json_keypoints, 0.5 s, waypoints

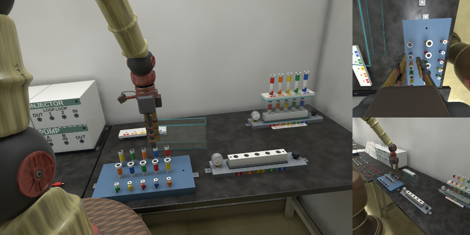R 448 -283 928, 0 0 -100, -96 29 0, 30. Base. Camera -278 -142 1352, 86 -28 -43, -35 -93 -9
{"arm": {"points": [447.6, -282.2, 1048.5, 471.8, -290.0, 928.6, 424.2, -275.6, 928.4]}, "base": [0.0, 0.0, 0.000]}

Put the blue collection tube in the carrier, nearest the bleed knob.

{"arm": {"points": [448.9, -284.6, 1012.6, 473.7, -292.9, 892.9, 426.1, -278.5, 892.3]}, "base": [-0.1, -0.2, 0.000]}
